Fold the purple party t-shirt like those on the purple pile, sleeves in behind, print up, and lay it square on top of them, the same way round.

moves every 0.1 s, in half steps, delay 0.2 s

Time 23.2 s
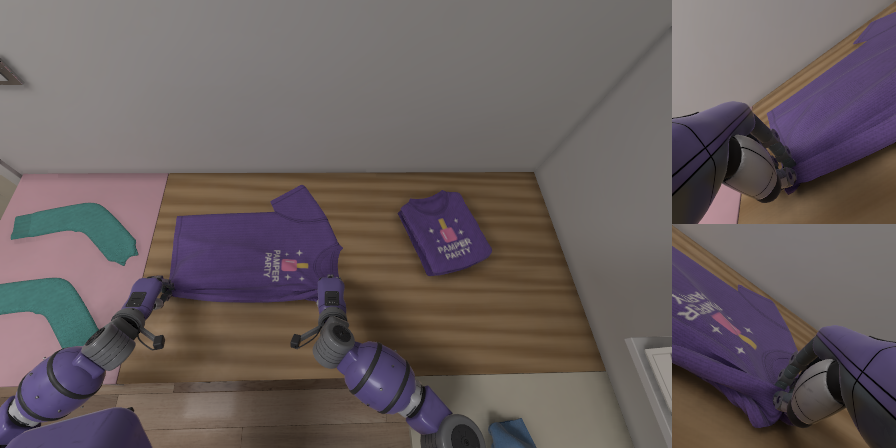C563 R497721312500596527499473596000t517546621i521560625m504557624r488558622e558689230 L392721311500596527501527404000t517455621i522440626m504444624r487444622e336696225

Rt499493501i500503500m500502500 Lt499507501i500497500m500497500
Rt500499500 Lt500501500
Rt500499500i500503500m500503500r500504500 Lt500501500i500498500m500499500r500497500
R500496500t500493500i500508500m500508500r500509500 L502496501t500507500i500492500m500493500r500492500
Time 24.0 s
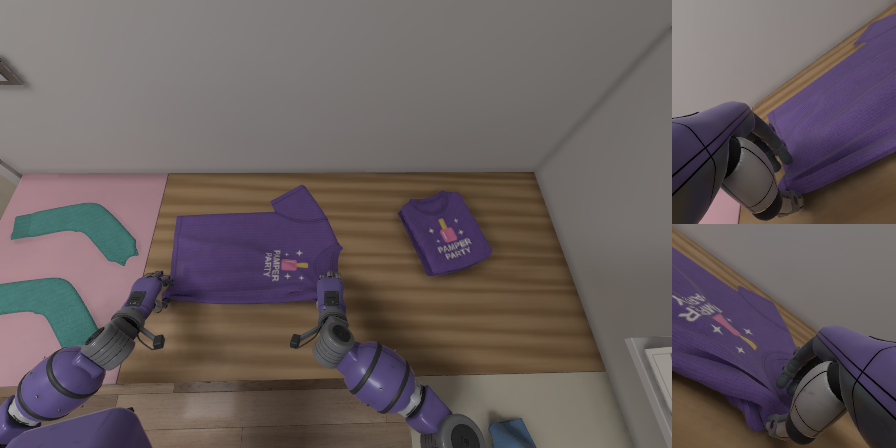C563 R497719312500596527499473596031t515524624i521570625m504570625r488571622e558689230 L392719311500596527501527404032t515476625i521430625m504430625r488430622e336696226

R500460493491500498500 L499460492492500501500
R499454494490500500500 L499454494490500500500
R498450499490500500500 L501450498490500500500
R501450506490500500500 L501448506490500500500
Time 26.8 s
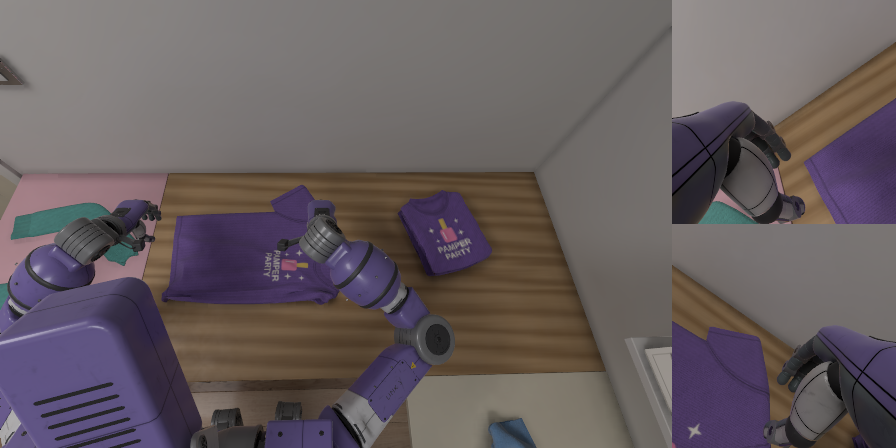C563 R491694347500600509499491600041t514519624i521575625m504575625r488576622e547677276 L386694346500600509502509400042t515481624i521425625m504425625r488425622e336684274

hold
R496500512500496500500 L501500508500504500500i500501500
R489502527498492499500t501501500r500499500 L502502517500510500500t500499500m500501500r500501500
R485502539498490499500i500499500m500499500 L502504524497514500500
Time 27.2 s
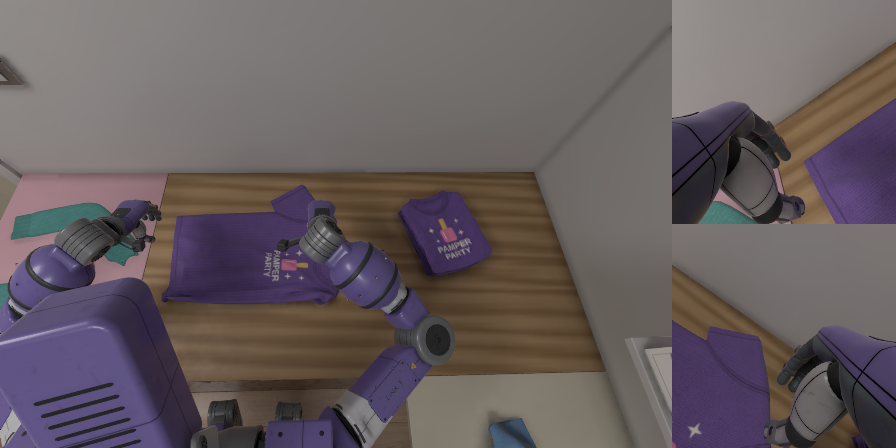C563 R491694348500600509498491600041t514519624i521575625m504575625r488576622e547677277 L386694346500600509501509400041t515481624i521425625m504425625r488425622e337684274

R483504545497488500500t500502500i500498500m500498500r500498500 L504504528497516500500t500498500i500502500m500502500r500502500
R482508549497486500500t500504500m500499500 L504508531497518500500t501495499i500502500m500501500
R481510554500484500500t500502500m500498500r500498500 L503512532497520500500t500498500m500502500r500502500
R479512557500482500500t500503500i500498500m500499500 L504516534497522500500t500496500i500502500m500501500
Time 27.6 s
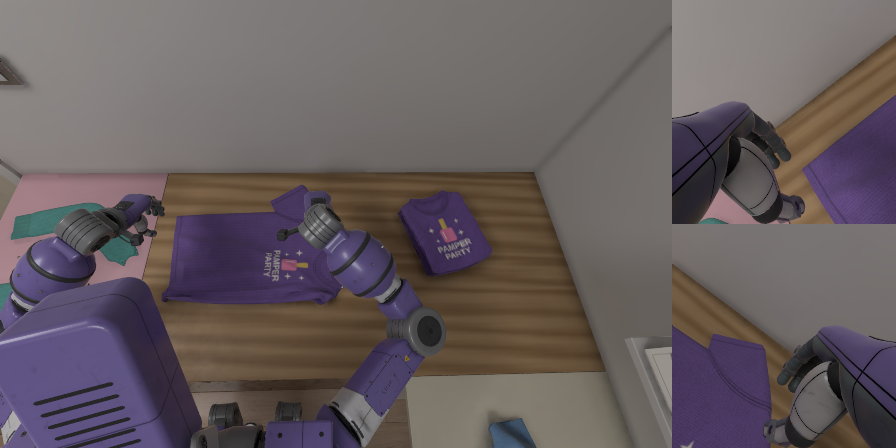C563 R488695357500600507490493599039t515520624i521574625m504574625r488574622e541678283 L387695352500600507491507401039t515480624i521427625m504426625r488426622e339684276

R481516558498482499500t500507499i500495500m500497500 L503518532497524500500t500500501m500502500
R483520555498482499500t500501500i500499500m500499500 L502522530497524500500t500497500i500502500m500501500r500501500
R483524555497480500500t500505499i500498500m500498500r500499500 L504526528497524500500t500501500i500500501m500499500
R487526553497480500500t500496500i500501500m500499500 L502528524497524500500i500500501m500501500
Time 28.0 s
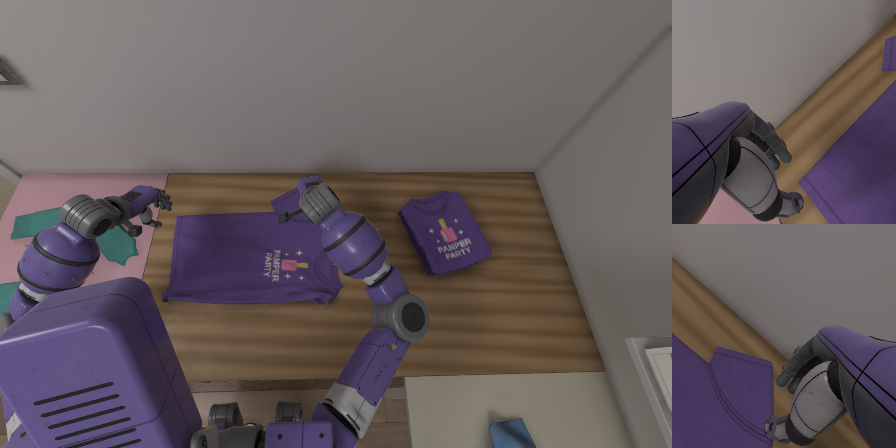C563 R484698369500600505477495597031t515525624i521570625m504572625r488573622e532678289 L388699359501600504473504404034t515477625i521429625m504428625r488428622e342684279

R489528550500482500500 L501528521500524500500i500500499m500501500
R492530547500482500500t500496501 L499530517500522500500i500500499m500501500
R493532542498482499500m500501500 L500532513500518500500
R496534538498484499500 L500536510500512500500
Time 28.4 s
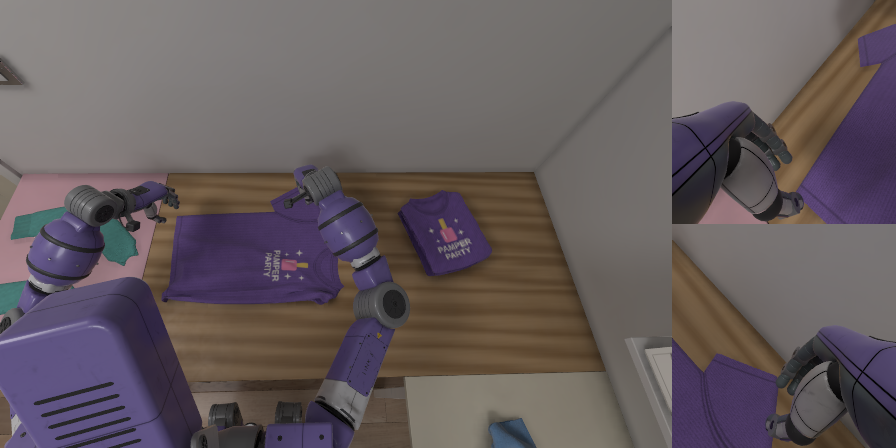C563 R481704380499600502463497593033t515523624i521571625m504571625r488572622e523678294 L388705364501600502456503410033t515477624i521429625m504429625r488428622e345686281

R498536532500486500500 L500540507500510500500
R498538526502490501500 L500538507500510500500
R499540522502492501500 L501536506500508500500
R501536518501494498500 L500530503500506500500
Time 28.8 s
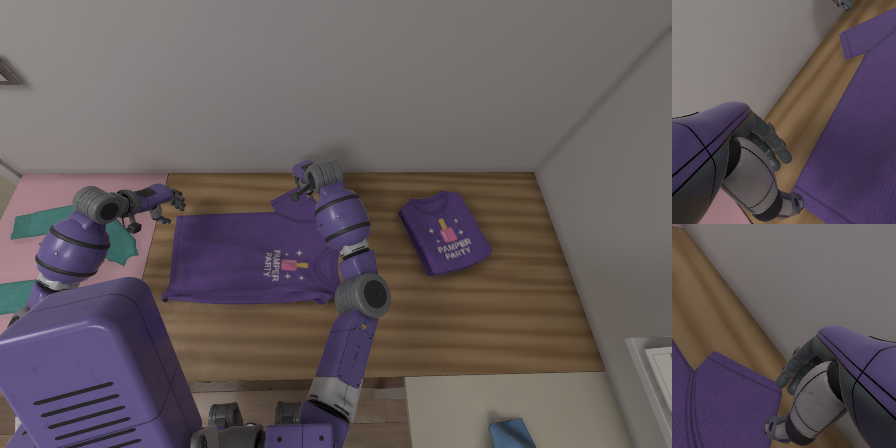C563 R480712388499600501452499588034t515522625i521571625m504572625r488572622e514678298 L388713366501600502447502415034t515478624i521429625m504429625r488428622e346689281

R500528513501494498500 L500524500500504500500
R500516507 L500514500500502500500
hold
hold
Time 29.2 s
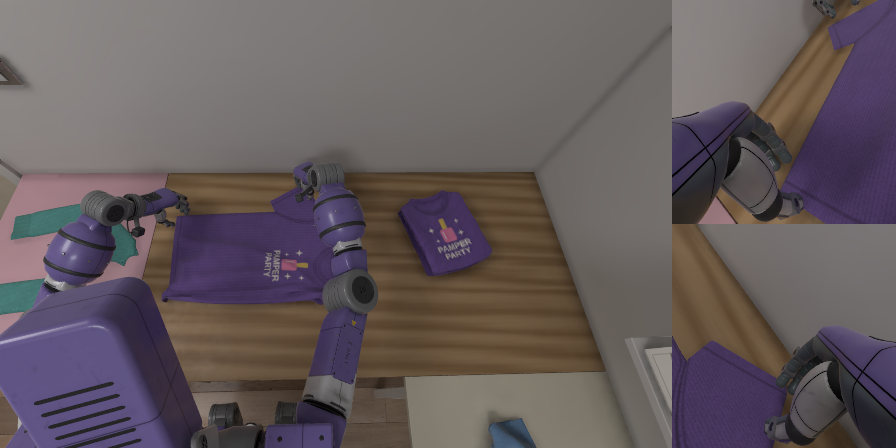C563 R480719391499600501447499585034t515522625i521571625m504572625r488572622e509678299 L388719366501600502444502417034t515478624i521429625m504429625r488428622e347691281

hold
R502504501 L502502501
R502506504 L504504501
R502508504 L507508500
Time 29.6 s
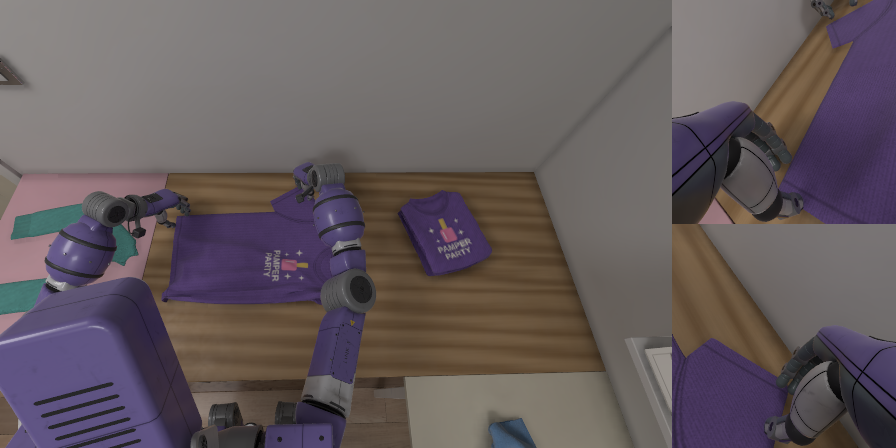C563 R480719391499600502448498585034t515522625i521571625m504572625r488572622e509678299 L389719366501600502444502417034t515478624i521429625m504429625r488428622e347691281

R502508504 L507510500
R500510503 L507510500
R502510501 L506510499
R502512501 L503512500
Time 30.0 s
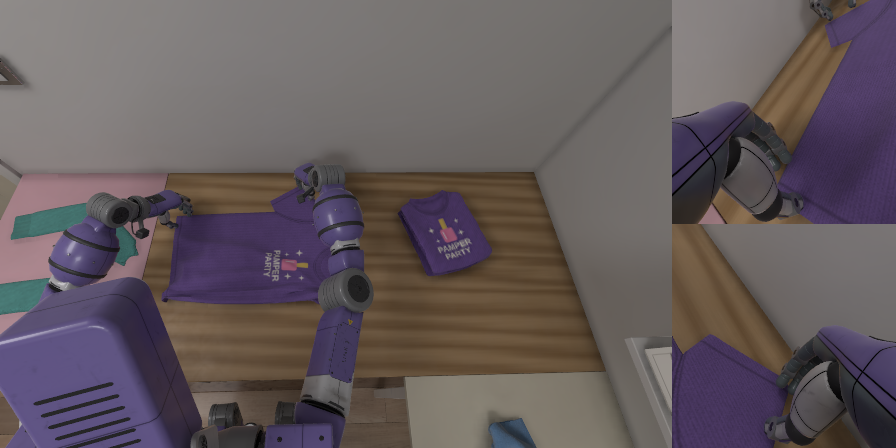C563 R481721392499600501448498585034t515522625i521571625m504572625r488572622e507678300 L390721367501600502444502417034t515478624i521429625m504429625r488428622e348692281

R500512500 L500512500
R498510499 L500510500
R500506500 L500508500
hold
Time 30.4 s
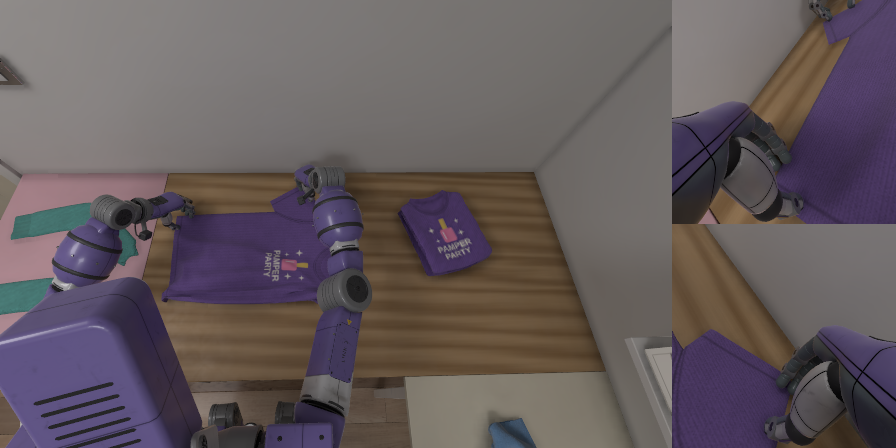C563 R481723392499600502448498585034t515522625i521571625m504572625r488572622e507679300 L390723367501600502444502417034t515477624i521429625m504429625r488428622e348693281

hold
Rt500503500i500498500m500498500r500497500 Lt500497500i500502500m500502500r500503500
Rt500506499m500499500r500494500 Lt501494499m500501500r500505500
Rt501515497i500493499m500496499 Lt501484497i500508499m500504499r500505500
Rt502523493i500488497m500494498r500496500 Lt502476493i500513497m500507498r500504500
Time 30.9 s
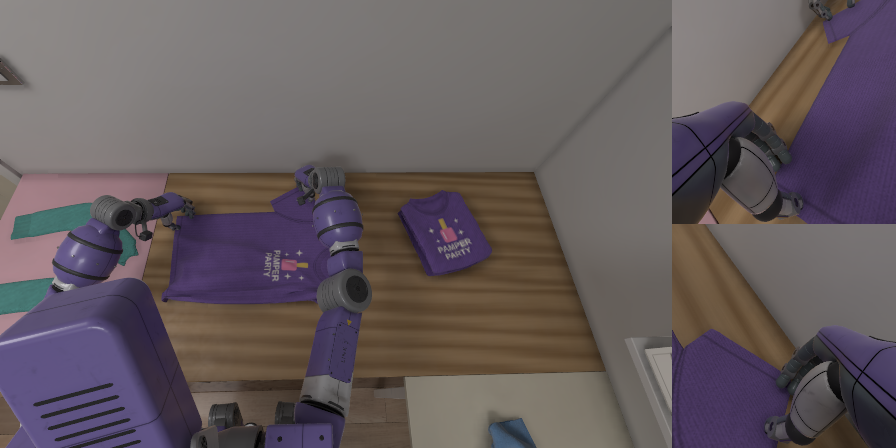C563 R481723392499600501448498585031t515524624i521569625m504570625r488569622e507679300 L390723366501600502444502417031t515476624i521430625m504430625r488431622e348693281

Rt502523492i499487496m500492498r500498500 L500504500t502475491i499514496m500508497r500503500
Rt502519492i499488496m500493498r500497500 Lt502482493i499511496m500508498r500504500
Rt501508497i500493498r500497500 Lt501494498i500505499m500504500r500504500
Rt502509497i500491498m500496500r500497500 Lt501493498i500507499m500504500r500504500
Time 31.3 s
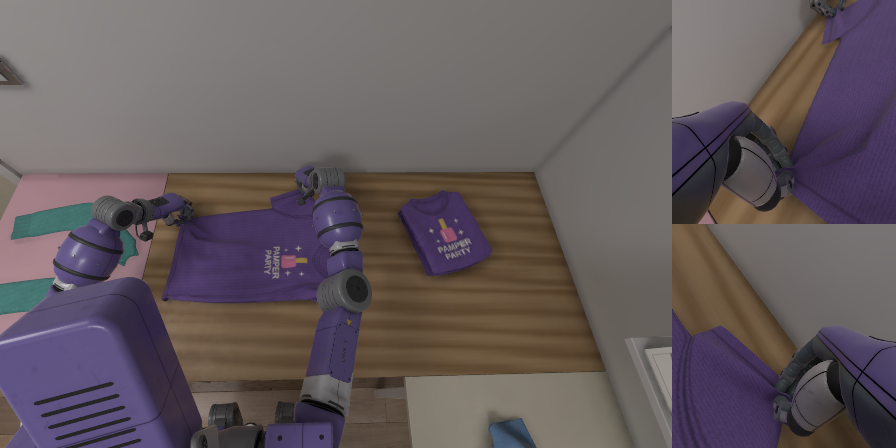C563 R481724392499600501448498585002t516545618i520560623m504563623r488565622e507680300 L390724366501600502444502417001t516455619i520441623m504438623r488436622e348694280

Rt502510497i500490498r500497500 Li500508498m500504499r500503500
R500502500t502513494i499487496m500495499r500497500 Lt501489496i500510497m500506499r500503500
Rt502516493i499485495m500494498r500496500 Lt501487494i500511496m501506498r500503500
Rt502517492m500494498 Lt502484493i499513496m501507498r500503500
Rt502518491i499484494m500494498r500497500 Lt502482491i499515494m501508497
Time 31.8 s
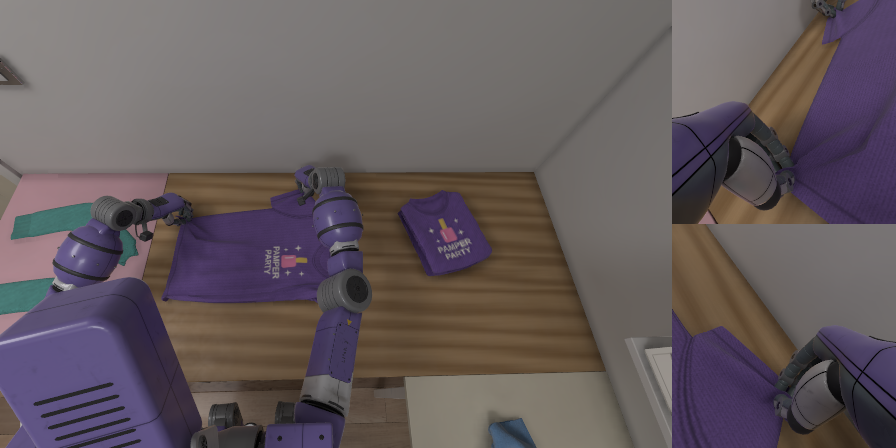C563 R481724392499600502448498585000t516545619i521560624m504560623r488560622e507680300 L390724366501600502444502417000t516455620i521441624m504440624r488440622e348694280

Rt503519491i499483493 Lt502481491r500502500
Rm501494498r500498500 Lt502480490i499516494m500509497
Rm501494498 Lr500502500
Rt503519490i500482493m501493498 Lt502480490i499517494
Rr500499500 Li500518493m500509496
Rt503520490i499481493 Lt503479489m501510496r500501500
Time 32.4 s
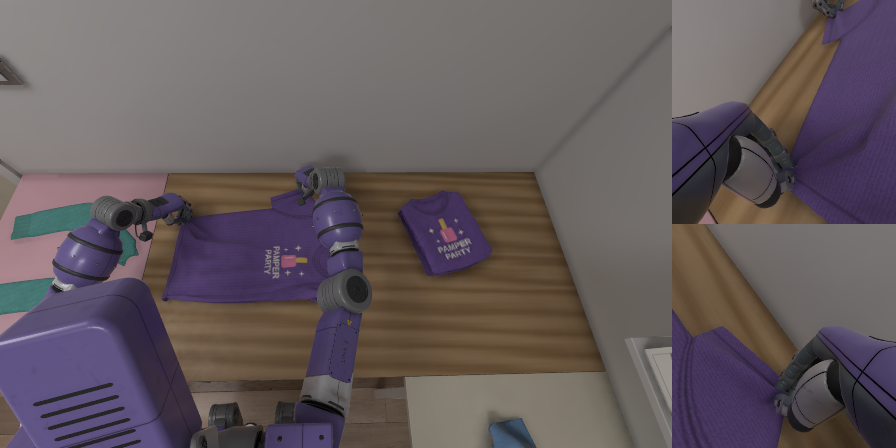C563 R481724392499600502448498585000t516546620i522560625m504558624r488556622e507680300 L390723366501600502444502417000t516455621i520441625m504441625r488445622e348694280

Rm500493497 Lt503478489r500501500
Rr500499500
Rt503521489i498481492m500492496r500498500 Lr500501500
Li499519492m500510495r500501500
Lt502478488
R500496500i501480492m501492497 L500498500r500501500
R501482498503500500500 L503490500502502501500
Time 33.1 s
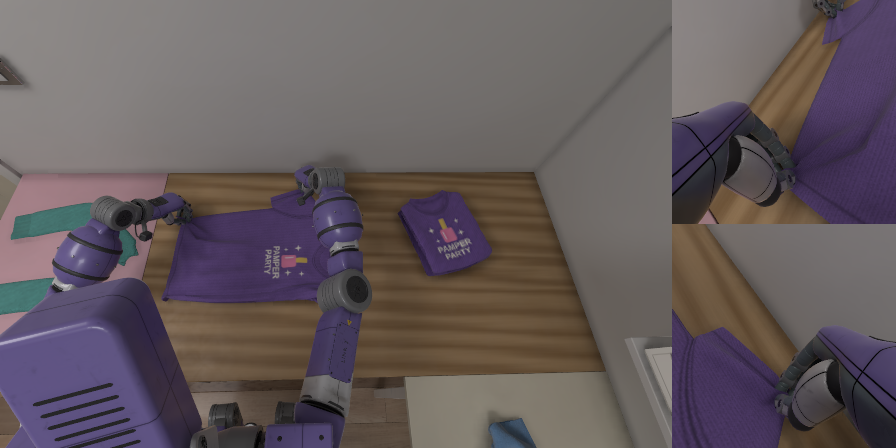C563 R481723392499600502448498585000t515546620i519560625m503557624r488554622e507680300 L390723366501600502444502417000t517455621i522441625m505441625r488446622e348693280

R501466496506500499500 L503480500
R502454494508500499500t503521489e533490493 L500470500504500501500e492484501
R500446493508500499500m501492496 L502466501506498502500
R499440492510502500500t503522489r500499500 L502464501507498500500t501477488
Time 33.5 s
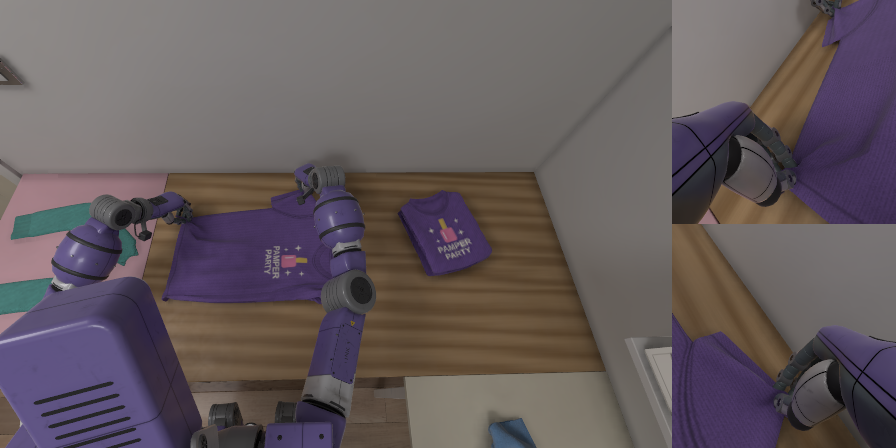C563 R481719392500600504448496585000t516547620i523559625m504557625r488553622e512679298 L391720366501600503443503418000t518455621i523442625m504442625r488447622e347692281

R500438490510502500500i497480492 L500464503507498500500
R501436488512502501500 L501462506507498500500
R501434488512502501500m500491496 L502462507508496499500m500510496
R500438487509502502500i497479491 L502464507508496499500
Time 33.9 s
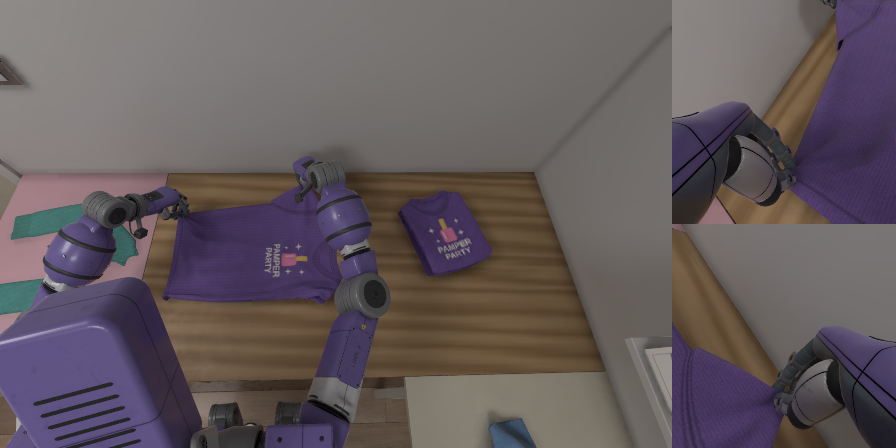C563 R481705390500599512449490585000t516547621i523559626m505557625r488553622e519677296 L391713367500600508444507417000t518455621i523441625m504442625r488447622e346689281

R499442489509502502500t503522488 L501468508507496500500
R499446489510502500500r500499500 L500470510507496500500m501510496
R500454490507502500500i502478491 L500476510507498500500r500501500
R500464493504500501500e512484494 L500480507506500499500i497519492
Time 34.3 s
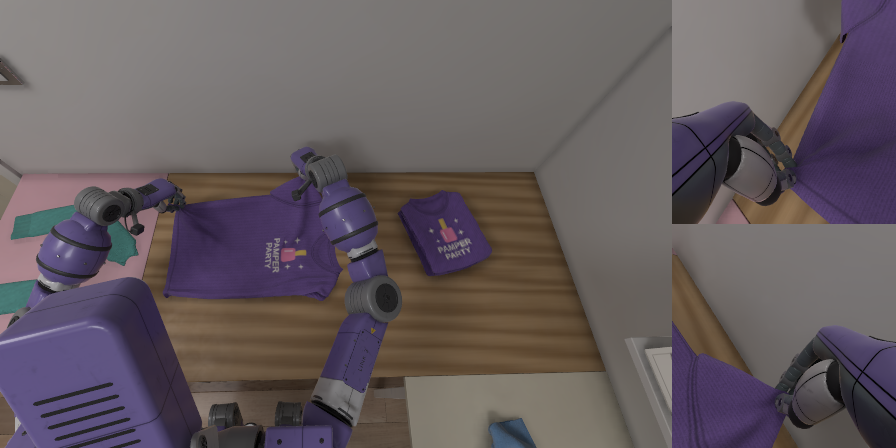C563 R481692388500598520450482585000t514547621i517560626m503556625r488552622e523674295 L391705369500599514447512416000t518454621i523441625m504445624r488447622e346687282

R501476496504500501500 L501488506
Rm501491496
L500500500500498500500t502478488
hold
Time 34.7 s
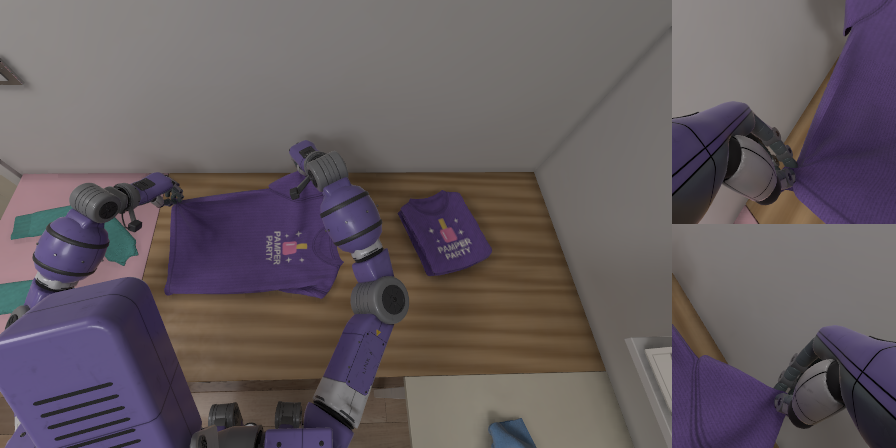C563 R481685387500597524451479584000t515547621i521559626m504557625r488552622e525672294 L391701371500599517447515416000t518453621i524442625m505446624r488448622e346686282

Rt504523488
hold
Li495519492
hold
Rm501490495 Lt502478488
